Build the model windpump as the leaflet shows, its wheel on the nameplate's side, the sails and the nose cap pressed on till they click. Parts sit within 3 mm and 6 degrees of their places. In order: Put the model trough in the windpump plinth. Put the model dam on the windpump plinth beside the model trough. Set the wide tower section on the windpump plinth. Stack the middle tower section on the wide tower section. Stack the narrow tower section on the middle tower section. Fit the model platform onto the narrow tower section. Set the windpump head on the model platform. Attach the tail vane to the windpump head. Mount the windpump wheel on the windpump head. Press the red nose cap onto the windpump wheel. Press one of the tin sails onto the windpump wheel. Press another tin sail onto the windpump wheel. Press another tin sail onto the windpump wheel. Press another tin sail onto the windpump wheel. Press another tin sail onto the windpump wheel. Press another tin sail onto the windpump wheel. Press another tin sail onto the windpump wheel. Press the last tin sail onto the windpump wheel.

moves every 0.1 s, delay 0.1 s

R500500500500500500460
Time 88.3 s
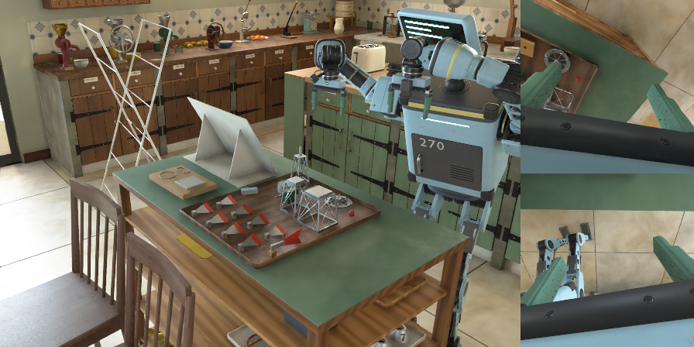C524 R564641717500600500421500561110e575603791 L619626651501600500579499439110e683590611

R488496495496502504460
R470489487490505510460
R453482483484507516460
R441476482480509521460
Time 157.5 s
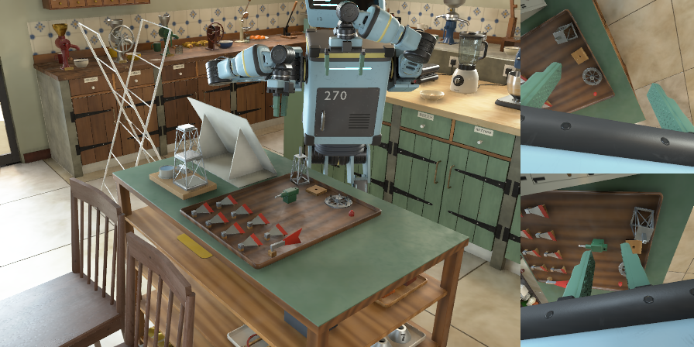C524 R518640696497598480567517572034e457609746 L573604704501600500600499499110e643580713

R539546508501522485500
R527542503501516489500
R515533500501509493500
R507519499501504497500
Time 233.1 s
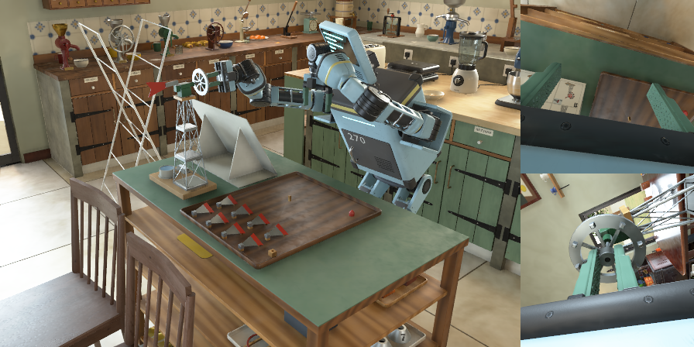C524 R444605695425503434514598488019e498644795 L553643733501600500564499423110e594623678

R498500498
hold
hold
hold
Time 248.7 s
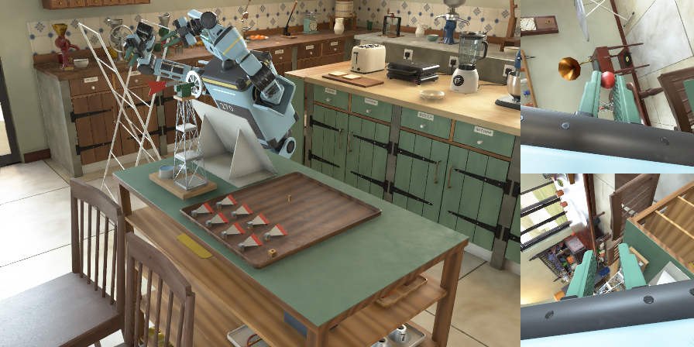C524 R345615829483554418525583549030e338637928 L399587776409542494542588478017e502620777

B538469585
B536469583
B535469582
B535470580
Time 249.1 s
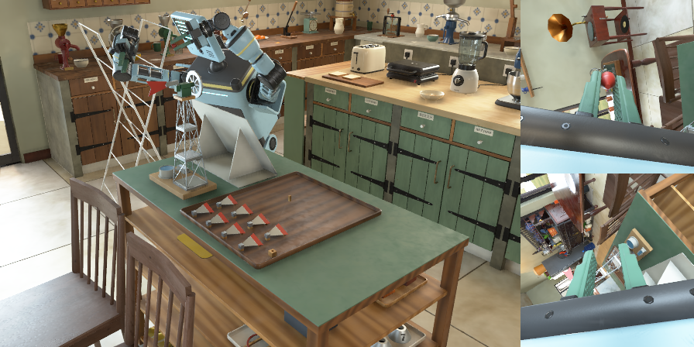C524 R347615798501554416514583554030e321637899 L411587758413542475546588488017e511620782

B534471577
B532472573
B531473571
B530474568
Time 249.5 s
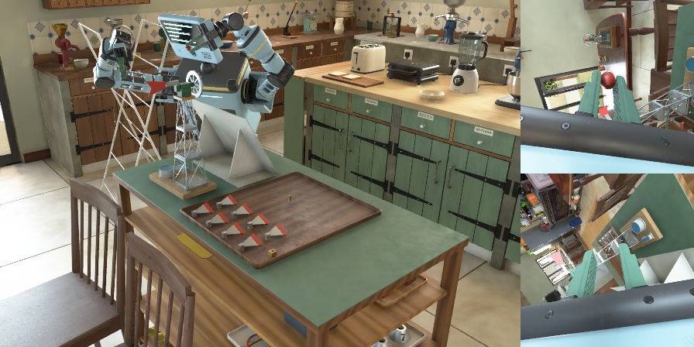C524 R358615765523554419500583555030e307637850 L431587742422542453547588500017e522620791

B528476564
B526477560
B524478557
B522480553
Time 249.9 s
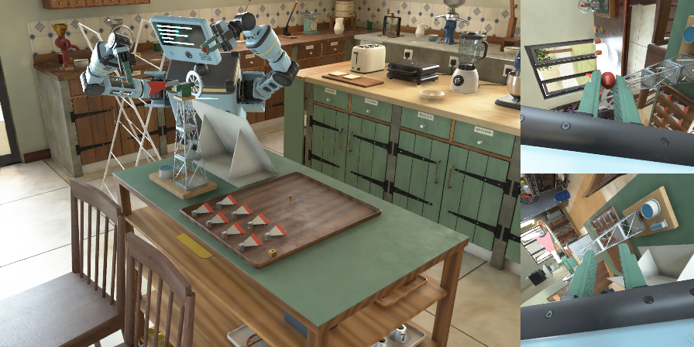C524 R371615743537554424490583554030e305637818 L447587734432542440546588508017e527620799

B520482548
B518483543
B516485538
B514487533
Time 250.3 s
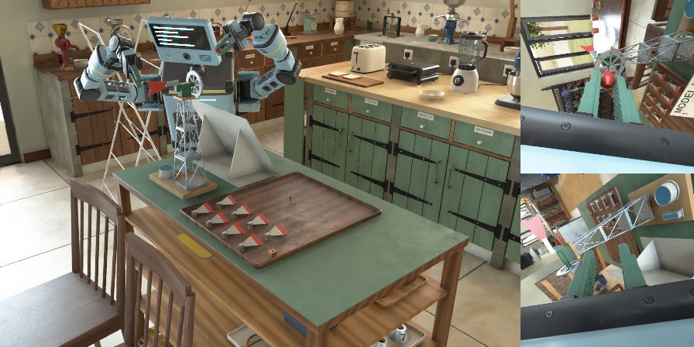C524 R383615729547554430482583552030e307637794 L459587730440542431545588515017e530620805

B512489528
B510491523
B507493517
B505495512
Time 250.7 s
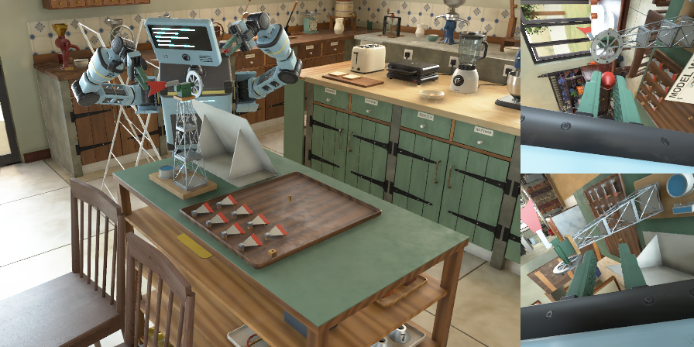C524 R390615722552554433479583551030e310637782 L466587728445542427544588518017e531620809

B502497507
hold
hold
hold
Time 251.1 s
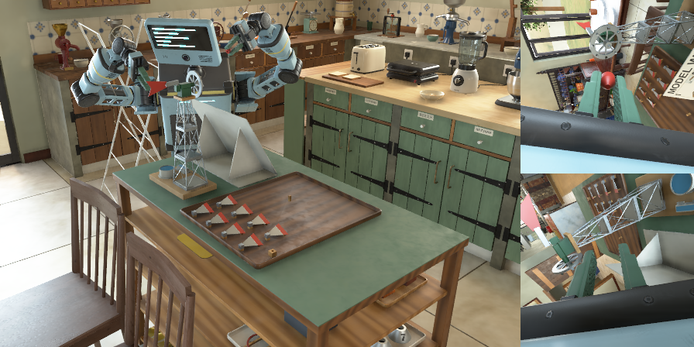C524 R391615721552554434478583551030e310637780 L467587729446542427543588518017e532620809

hold
hold
R509496482493500497470 L493510486498502506500
R518492462486499494500 L485520472496505513500
R525492445481498492500 L480529458495507518500
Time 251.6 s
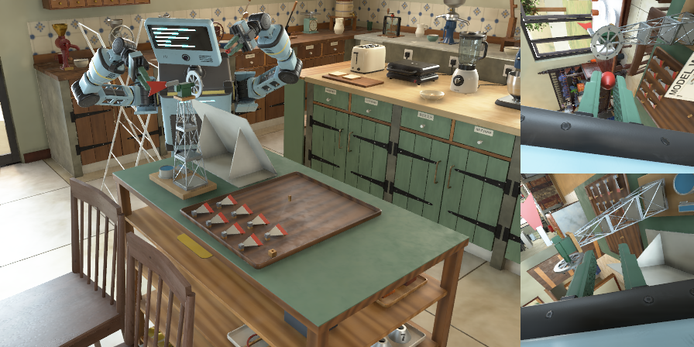C524 R393614719553550432480586547029e311638779 L466588727444539427541590517017e532622808

R528491438478497490500 L478531452494508520500
R529490437477496489500 L476533451494508520500
R529490441478496489500 L476531454494507518500
R528493454483496491500 L478524462495505514500
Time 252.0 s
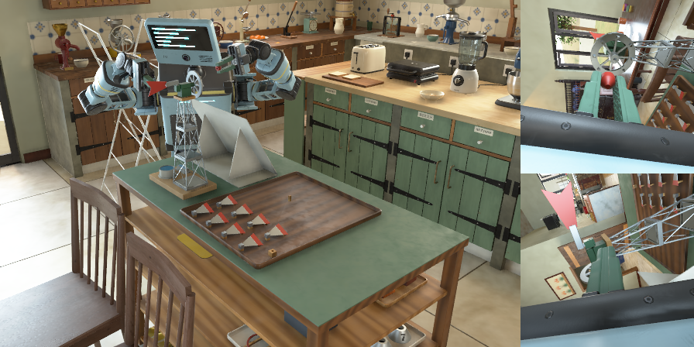C524 R404610694561521424491598520000e321645772 L456601708429516432516598507017e528639798

R525496469488497493500 L481515471497503510500
R515497485493499496500 L488506485498501506500
hold
R500499500
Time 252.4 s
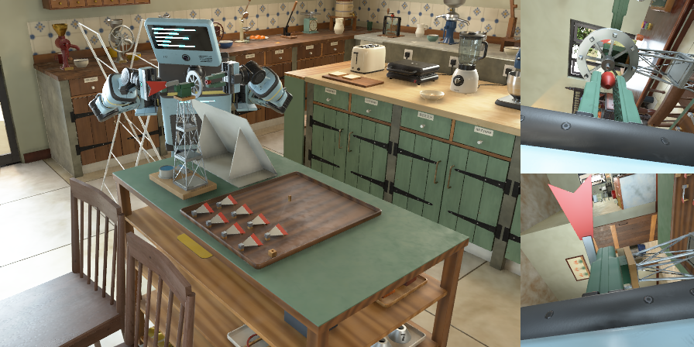C524 R414608679566501424501600501000e333650766 L448609695424501435500600501017e518650790

hold
hold
hold
L500499500
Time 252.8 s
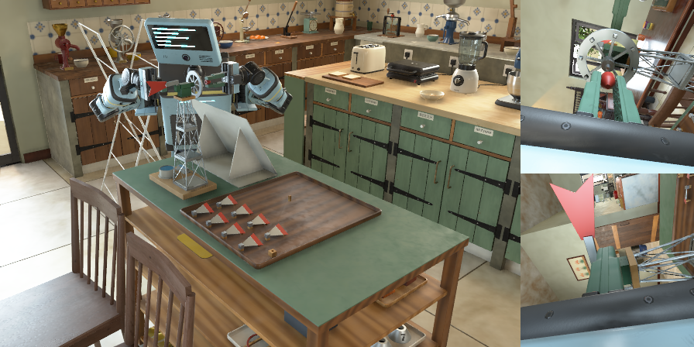C524 R414608679565500424501600501000e333650766 L448609695424501435500600501017e518650790

L500498500
hold
hold
hold
R509499493 L497501499
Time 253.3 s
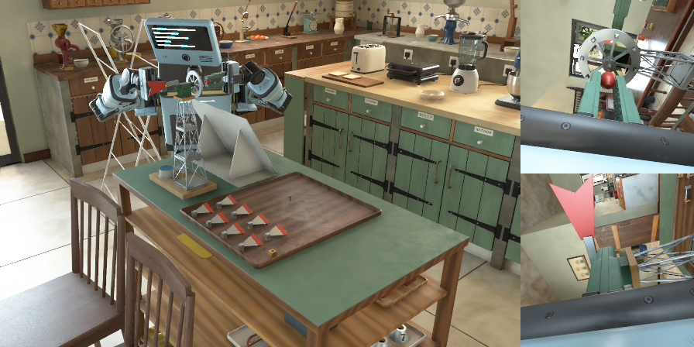C524 R414608679565500424501600501000e333650766 L448608695424501435500600501017e518649790

R518498485500499499500 L494501498501500500500
R521498483499499499500 L494502496
R518499485 L494501496
R510499491 L494501496
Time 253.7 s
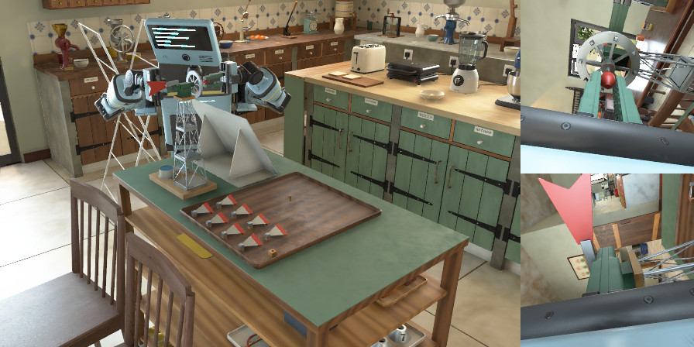C524 R420607674566499425502600501000e341648765 L447608694424501435500600502017e517649789

L495500496
L496500497
hold
hold
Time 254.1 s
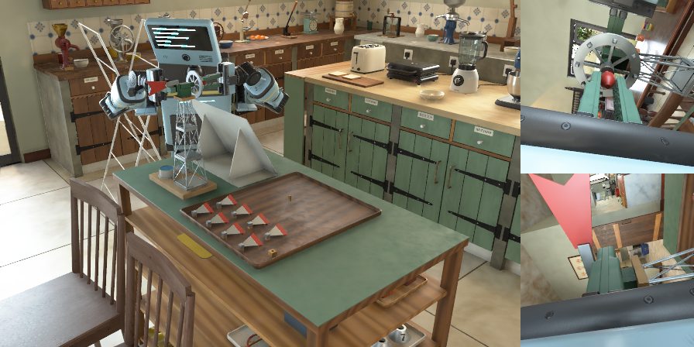C524 R422607672566499425502600500000e344647764 L444609693424501435500600502017e514648788

hold
L501500501501500500500
L500500500
R501500501 L500499500500499500500
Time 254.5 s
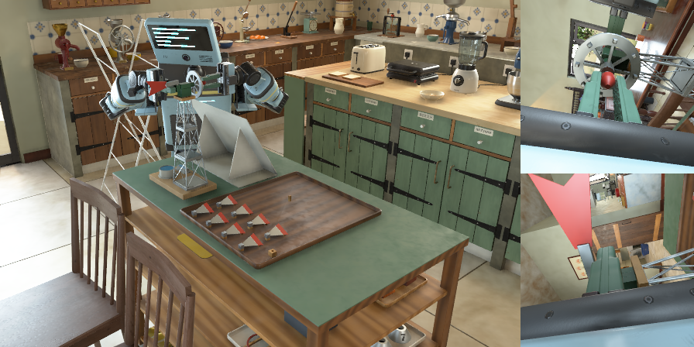C524 R422607672566499425502600500000e344647764 L444609693424502435500600502017e514648788

R502500502500501500500 L499499499500499501500
R502501502 L498499498
L495500496
R500500500 L495500496500499500500
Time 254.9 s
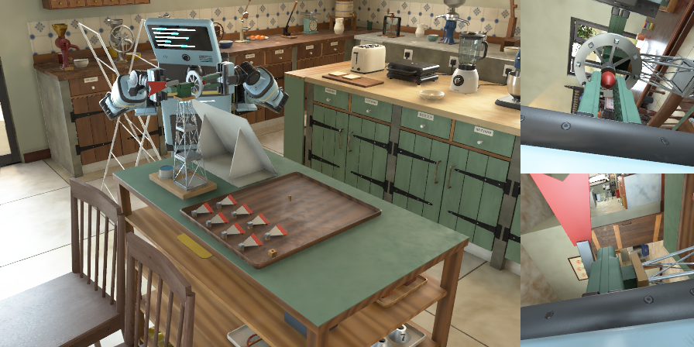C524 R423607673565499424502600500000e344647764 L444608692424501434500600502017e513648788

R501500501 L496500497
hold
hold
L500500500
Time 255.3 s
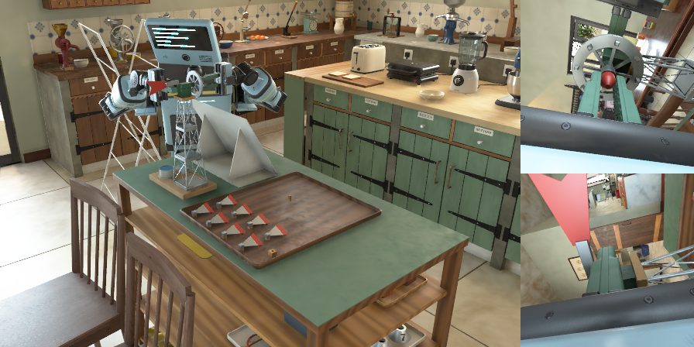C524 R423607673565499424502600500000e344647764 L442608691425501434500600502017e512648787

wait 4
R500500501
hold
hold
hold
R504499503 L498500498
R506499506 L495500496
R509499507 L494500496
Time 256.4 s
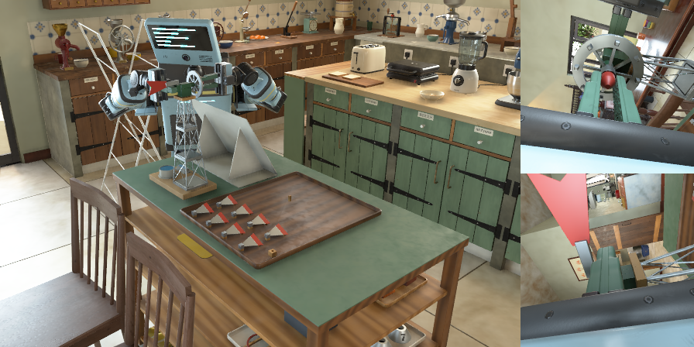C524 R423607673565499424502600501000e344648764 L442608691425501434499600502017e512647787

R510499508 L493501496
R511499508
hold
R508499505 L494502498
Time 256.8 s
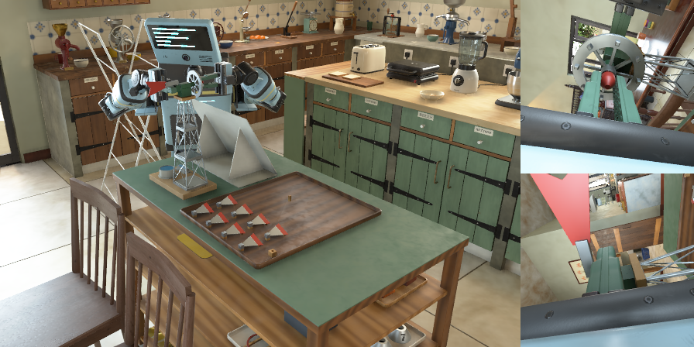C524 R423608673563499423502600501000e344648764 L443608690425501434499600502017e511647787

R505499503 L496502500
R503499500 L498502501
R500499499 L499501501
R498499498 L501501502
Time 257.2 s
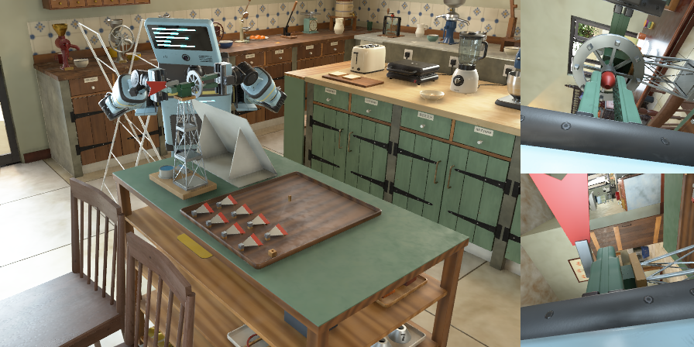C524 R423607673565499424502600500000e344648764 L442608691425501434499600502017e512648787

R497500498 L503500503
R498500499
hold
hold
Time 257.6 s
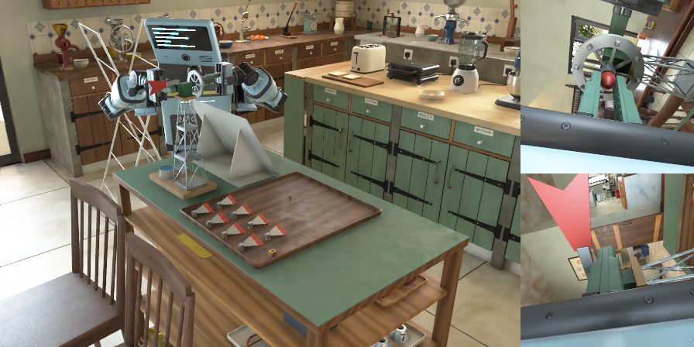C524 R422607672565499424502600500000e344647764 L443608692425501434499600502017e513648788

hold
hold
L499501500
L498501499501500499510
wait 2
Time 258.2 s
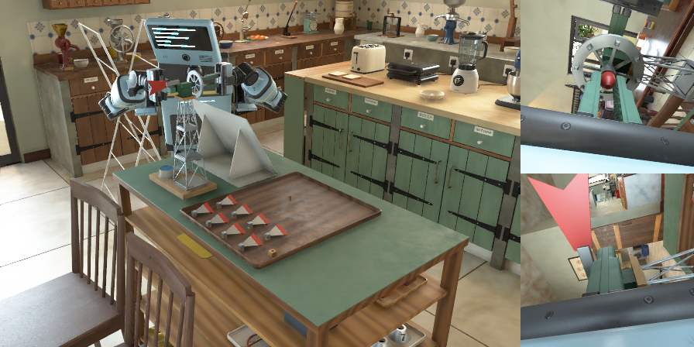C524 R422607672565499424502600500000e344647764 L442609691425502434500600503025e512647787

hold
hold
hold
R490500508 L508500507
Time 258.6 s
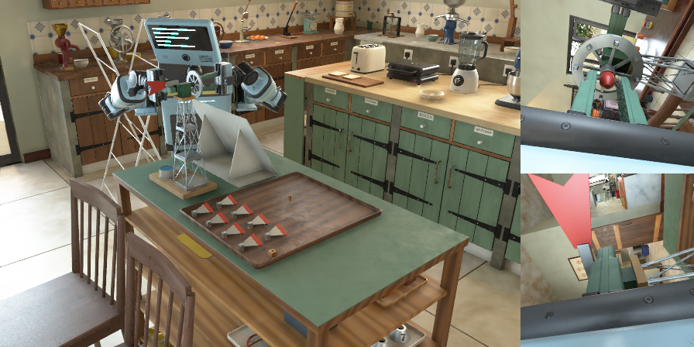C524 R422607672565499424502600500000e344647764 L442609691425502434500600503027e512647787

R481501517500500501500 L516499516501500500500
R476503525502500504500e464502509 L523500528507498496500
R478506533505499509500e464494511 L524501539514495491500
R483511545508498516500 L521501548521491486500
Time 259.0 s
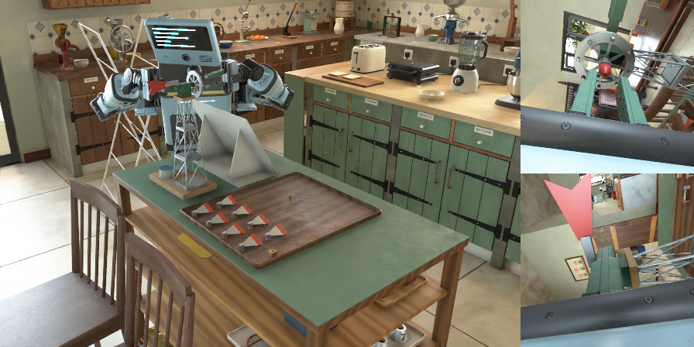C524 R414609682565506425495600504000e330648767 L451609702428513432506599513027e525644795

R489516556510496521500 L515503553526488483500
R492518561510495524500 L511502554528485482500e507448526
R492518560509495524500 L510503550527485483500
R493513550507495521500 L508502539522487485500
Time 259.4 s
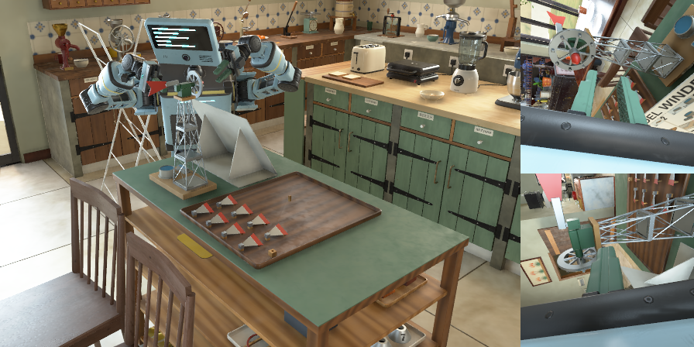C524 R409616707563536431463592515000e319641773 L457609724451555432522583552027e530624806

R494508536506495516500 L505502526516490489500
R497505519504496510500 L502502512509494493500
R499502506 L501501503504498497500
hold
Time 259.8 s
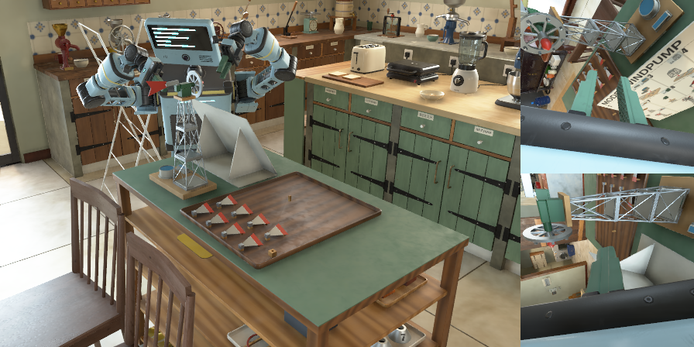C524 R408618717559549436449584517000e318638775 L459610732465570438525571566027e526617807

hold
L499500500
B499501497
B497503493
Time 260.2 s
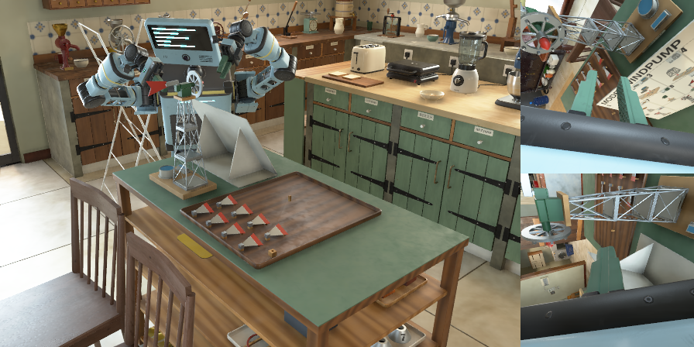C524 R407618717559549436449584517000e318637775 L458610731464570438525571566027e526617807

B495505488
B493507483
B491510478
B490512473
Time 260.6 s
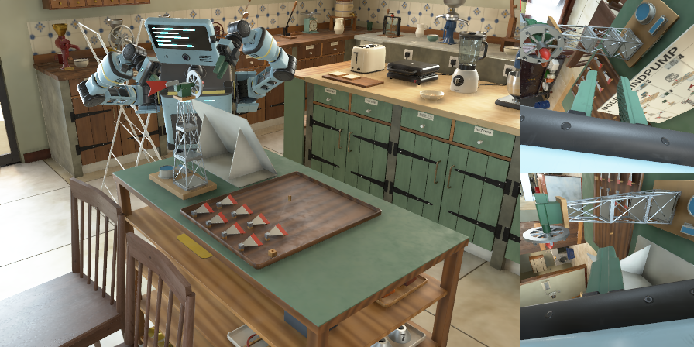C524 R403618720557549434450584519000e316637780 L455610732462570439527571565027e525617805

B488514468
B486515463
B484517458
B483520454
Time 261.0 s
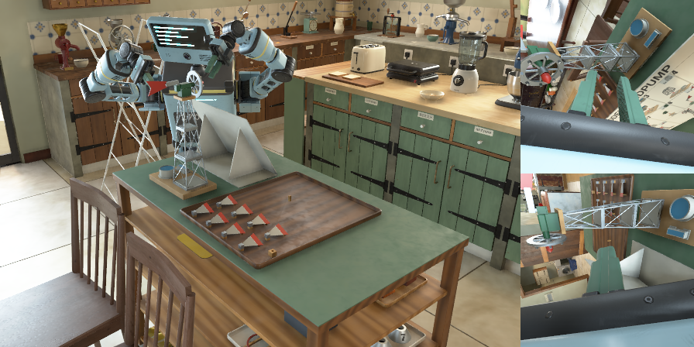C524 R392618730549549428452584525000e312637801 L444610736455570444535571561027e523617800

B481522450
B480524446
B479525442
B477527438
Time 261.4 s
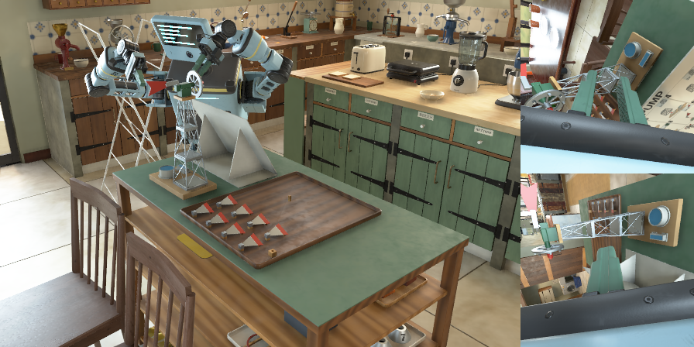C524 R378618745536549421457584532000e311637829 L431610743447570452544571555027e518617793

B476528435
B475530431
B474531428
B473533425
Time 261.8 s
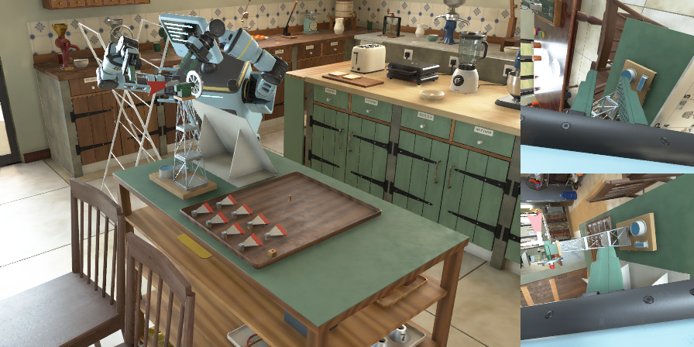C524 R364618768519549415464584540000e316637863 L415610755438570464555571544027e511617786

B472534423
B471535421
B470536419
B470537417
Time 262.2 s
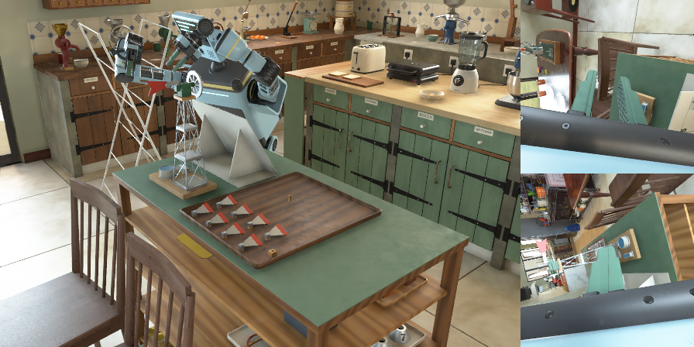C524 R355618793502549413473584547000e325637891 L403610770432570478562571532027e505617782

B470537415
B469538414
B469538413
B469539413
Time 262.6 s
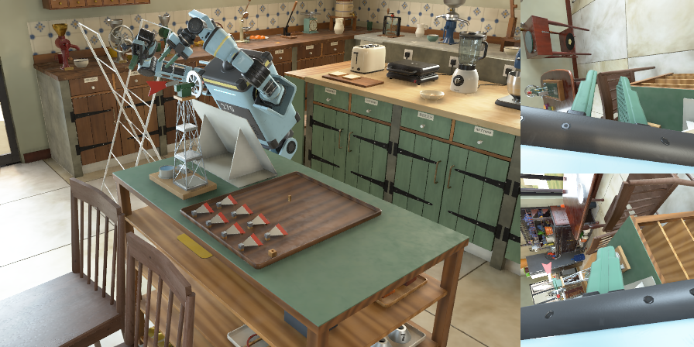C524 R352618830477549416488584552000e354637937 L391610794429570498569571513027e490617776

B469539412
R500500499 B468539412
B468539412
B469539413
